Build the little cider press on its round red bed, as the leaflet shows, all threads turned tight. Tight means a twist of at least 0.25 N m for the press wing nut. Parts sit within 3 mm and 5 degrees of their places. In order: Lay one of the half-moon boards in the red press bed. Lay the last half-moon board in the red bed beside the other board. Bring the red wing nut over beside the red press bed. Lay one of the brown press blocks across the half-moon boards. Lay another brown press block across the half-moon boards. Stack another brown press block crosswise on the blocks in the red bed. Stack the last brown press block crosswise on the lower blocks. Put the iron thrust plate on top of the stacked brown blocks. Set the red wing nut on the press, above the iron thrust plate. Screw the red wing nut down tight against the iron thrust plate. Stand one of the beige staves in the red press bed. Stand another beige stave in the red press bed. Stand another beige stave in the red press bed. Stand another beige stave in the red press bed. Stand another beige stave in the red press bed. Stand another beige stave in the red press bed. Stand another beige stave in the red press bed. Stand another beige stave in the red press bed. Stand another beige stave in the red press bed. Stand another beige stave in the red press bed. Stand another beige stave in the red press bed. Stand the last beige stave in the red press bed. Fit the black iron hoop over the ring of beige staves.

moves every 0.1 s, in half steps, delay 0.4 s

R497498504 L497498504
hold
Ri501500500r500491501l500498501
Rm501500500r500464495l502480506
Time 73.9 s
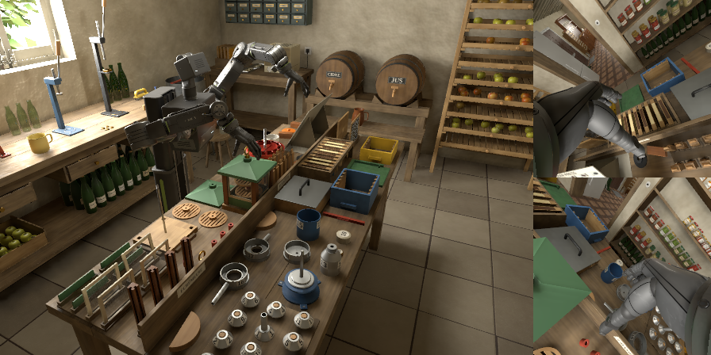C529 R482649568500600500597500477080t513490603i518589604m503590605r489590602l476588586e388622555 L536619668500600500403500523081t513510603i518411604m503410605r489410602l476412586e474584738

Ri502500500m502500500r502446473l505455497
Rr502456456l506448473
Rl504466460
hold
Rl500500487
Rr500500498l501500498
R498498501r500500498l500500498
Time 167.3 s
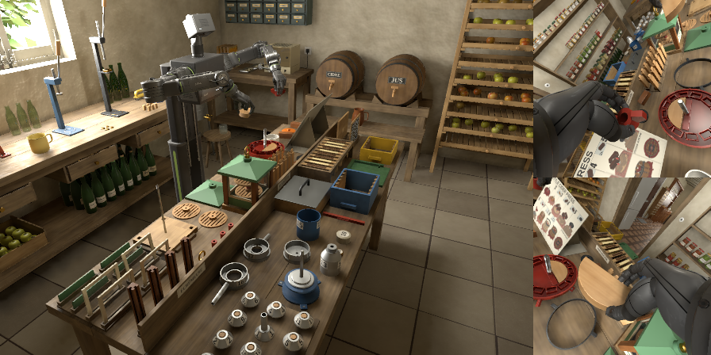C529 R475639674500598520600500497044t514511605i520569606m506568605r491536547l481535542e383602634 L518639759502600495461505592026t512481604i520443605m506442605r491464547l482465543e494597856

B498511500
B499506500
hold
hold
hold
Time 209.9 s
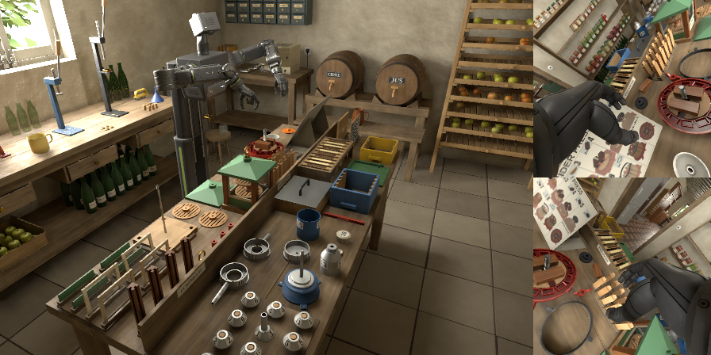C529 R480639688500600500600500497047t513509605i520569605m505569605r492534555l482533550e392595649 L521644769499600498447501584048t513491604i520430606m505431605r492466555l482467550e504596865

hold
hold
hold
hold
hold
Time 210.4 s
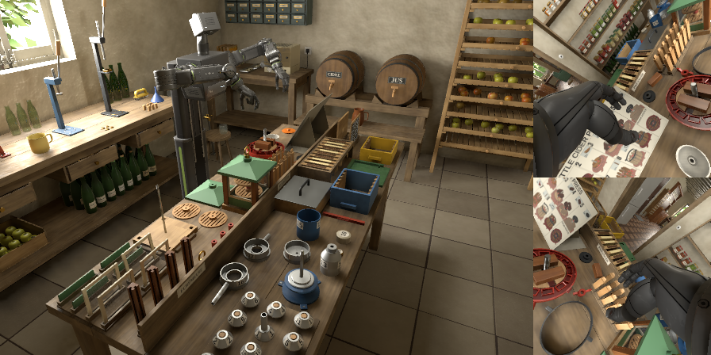C529 R480639688500600500600500497047t513509605i520569605m505569605r492534555l482533550e392594649 L523639773500600500439500579048t513491604i520430606m505431605r492466555l483467550e502595867

R497500500
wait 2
R497498500 B500501500
B499506500
B498513500
B498521500
B497528500
R502498509 B496535500
B495540501
B494546501
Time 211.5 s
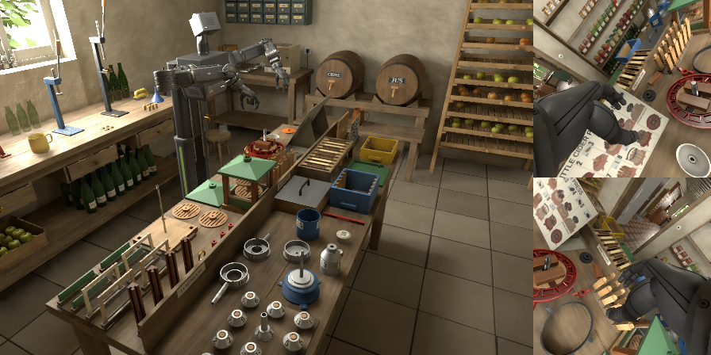C529 R480640689500600501600500497047t513509605i520569605m505569605r492534555l482533550e392595651 L524639774500600501439499579048t513491604i520430606m505431605r492466555l483467550e503595869

B493551500
B493556500
B493559500
B493563501
B492566501
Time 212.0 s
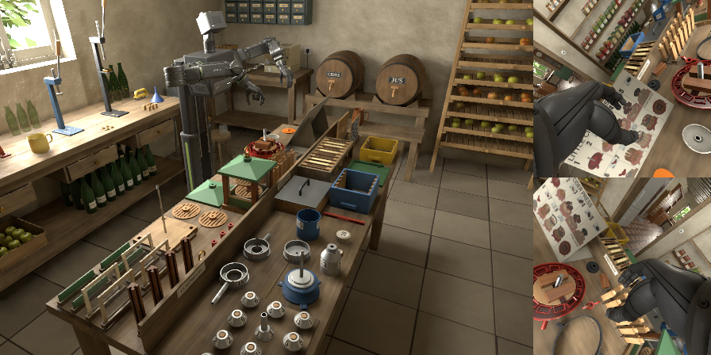C529 R487639708500600500600500497047t513509605i520569605m505569605r492534555l482533550e399595669 L530639793500600500438499579048t513491604i520430606m505431605r492466555l483467550e509595887

B492568501
B492568500
B492568500
B491568500
B491568501
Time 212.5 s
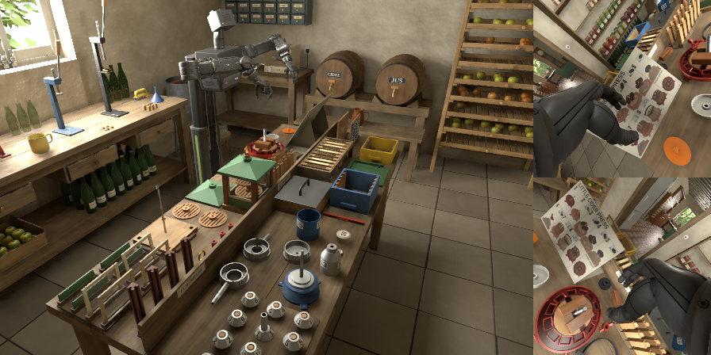C529 R499639739500600500600500497047t513509605i520569605m505569605r492534555l482533550e411595700 L542639824500600500438499579048t513491604i520430606m505431605r492466555l483467550e520595918

B492566501
B493563500
B493559500
B493555500
B493551501
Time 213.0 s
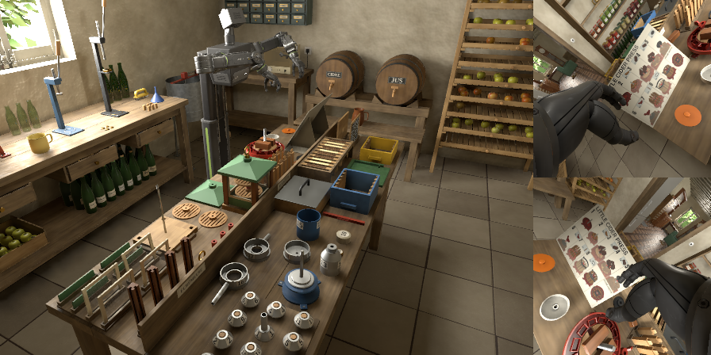C529 R511639773500600500600500497047t513509605i520569605m505569605r492534555l482533550e423595734 L554639858500600500438500579048t513491604i520430606m505431605r492466555l483467550e532595952

B494546500
B495540500
B496533500
B497527501
B498520500
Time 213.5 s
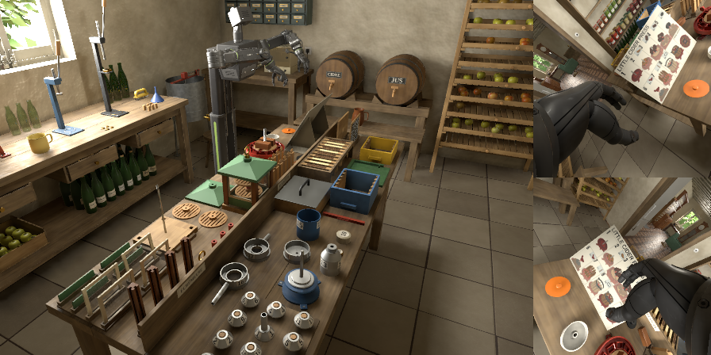C529 R522639803500600500600500497047t513509605i520569605m505569605r492534555l482533550e434595763 L565639888500600500438500579048t513491604i520430606m505431605r492466555l483467550e543595982

B499513500
B499506500
B500503498
B500505492
B500509485
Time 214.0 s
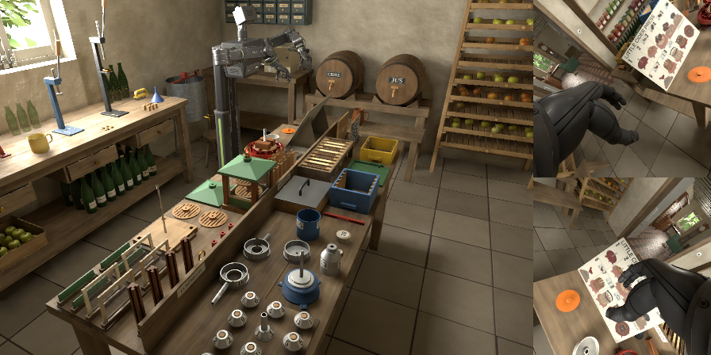C529 R528639819500600500600500497047t513509605i520569605m505569605r492534555l482533550e439595779 L570639904500600500438500579048t513491604i520430606m505431605r492466555l483467550e548595998

B500513478
B500518471
B501522464
B501526458
B501529453
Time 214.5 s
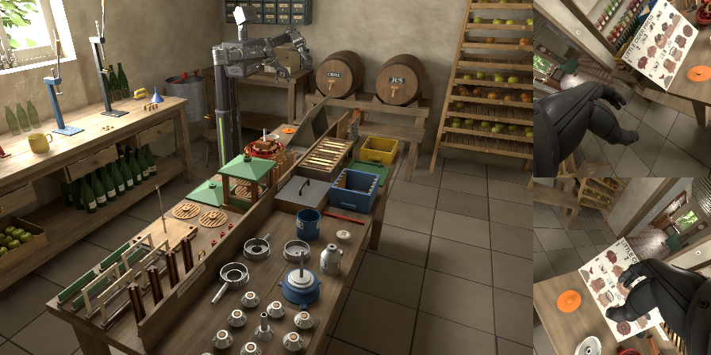C529 R526640819500600501600500495047t513509605i520569605m505569605r492534555l482533550e438595783 L571639904500600501440499580048t513491604i520430606m505431605r492466555l483467550e552595999

B501533447
B502536441
B503539436
B503541432
B503544428
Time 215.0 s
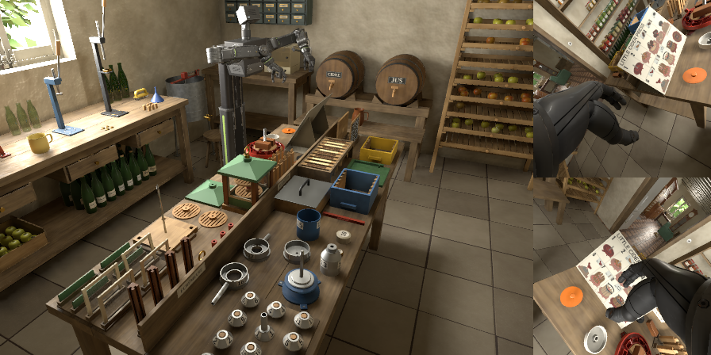C529 R520639821500600500598500481047t513509605i520569605m505569605r492534555l482533550e427595796 L575639898500600500451500587048t513491604i520430606m505431605r492466555l483467550e569595995

B503546424
B503548421
B504550418
B504552416
B504552415
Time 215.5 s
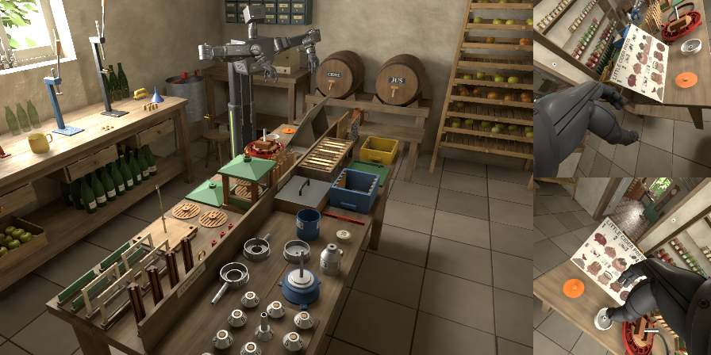C529 R508639825500600500591500458047t513509605i520569605m505569605r492534555l482533550e412595823 L580639887500600500474500596048t513491604i520430606m505431605r492466555l483467550e597595982

B504552414
B504553413
B504553413
B504552414
B504551416
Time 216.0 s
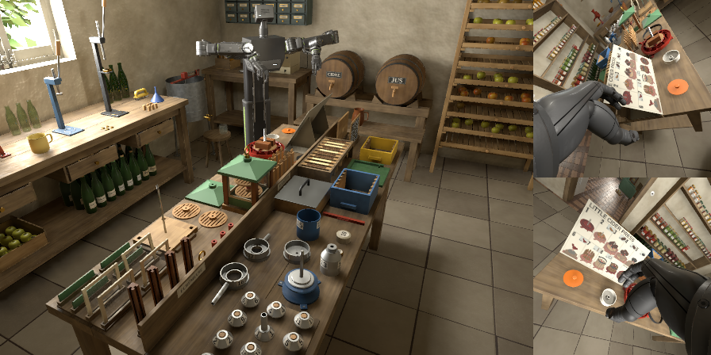C529 R495639834500600500574500433047t513509605i520569605m505569605r492534555l482533550e402595861 L582639871500600500504500600048t513491604i520430606m505431605r492466555l483467550e626595956

B504550418
B504549420
B504547423
B503545426
B502543430
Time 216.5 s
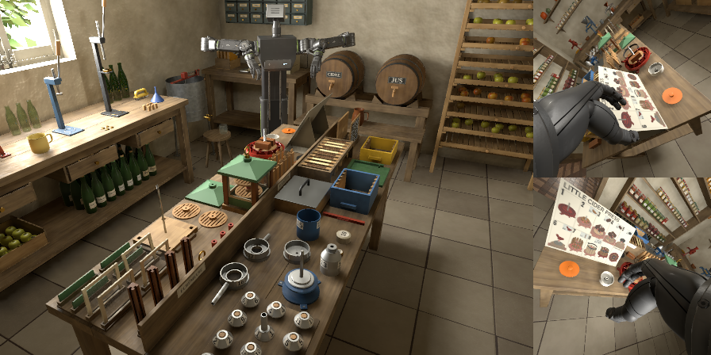C529 R484639847500600500549500413047t513509605i520569605m505569605r492534555l482533550e405595902 L579639855500600500535500594048t513491604i520430606m505431605r492466555l483467550e648595922

B502540435
B502537440
B502534445
B502530450
B501527456
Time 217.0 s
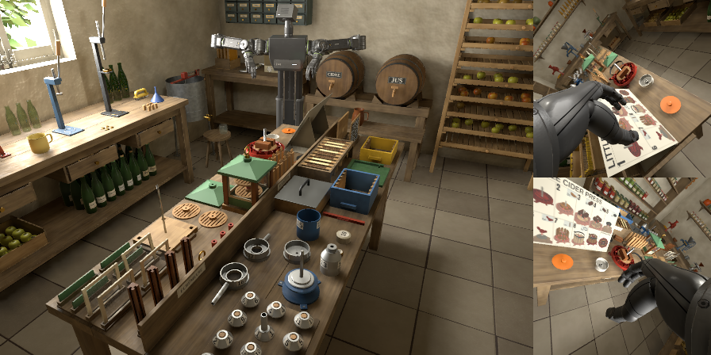C529 R479639860500600500523500403047t513509605i520569605m505569605r492534555l482533550e418595935 L573639841500600500560500580048t513491604i520430606m505431605r492466555l483467550e657595887

B501523462
B500519469
B500515476
B500511482
B500506489
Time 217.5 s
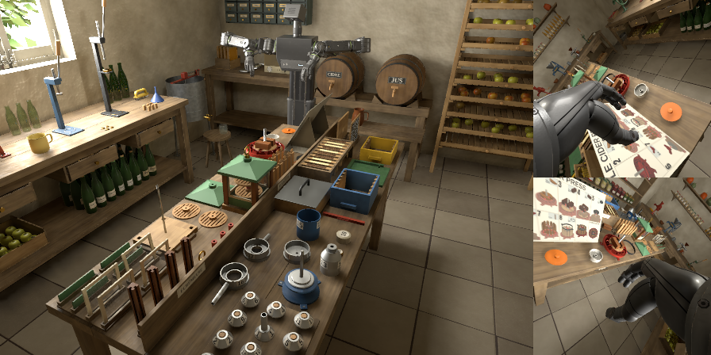C529 R478639870500600500504500400047t513509605i520569605m505569605r492534555l482533550e433595956 L566639833500600500574500567048t513491604i520430606m505431605r492466555l483467550e658595861

hold
hold
hold
hold
hold
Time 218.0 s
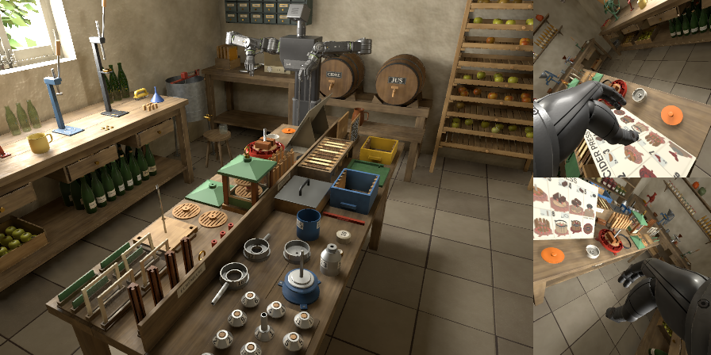C529 R478639875500600500495500400047t513509605i520569605m505569605r492534555l482533550e440595964 L563639831500600500580500560048t513491604i520430606m505431605r492466555l483467550e656595851

hold
B500502500
B500506500
B500511500
B500518500
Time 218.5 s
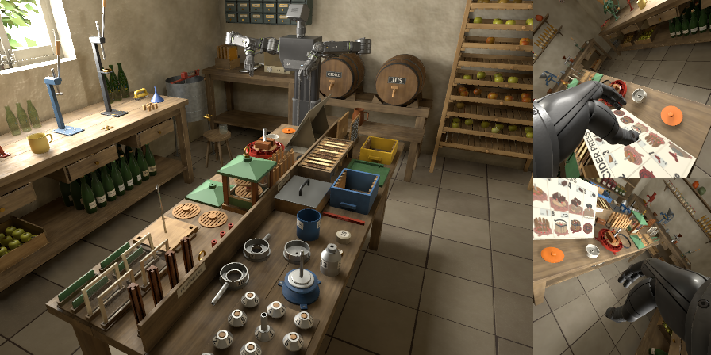C529 R478639875500600500495500400047t513509605i520569605m505569605r492534555l482533550e440595964 L562639831500600500580500560048t513491604i520430606m505431605r492466555l483467550e656595851

B500524500
B500530500
B500535500
B500540500
B500544500
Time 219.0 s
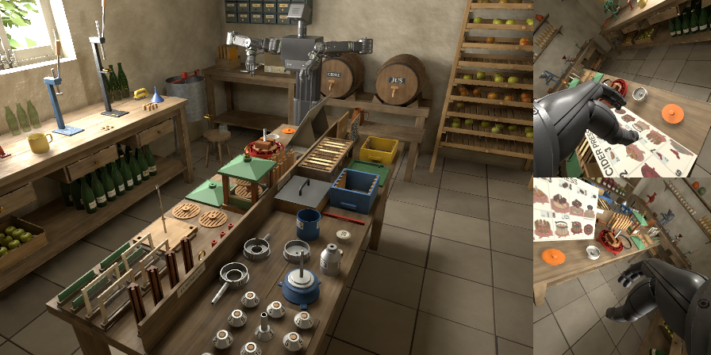C529 R481640874501600500495500400047t513509605i520569605m505569605r492534555l482533550e444595962 L565639829501600500580499560048t513491604i520430606m505431605r492466555l483467550e660595849

B500549500
B500553500
B500557500
B500560500
B500563500
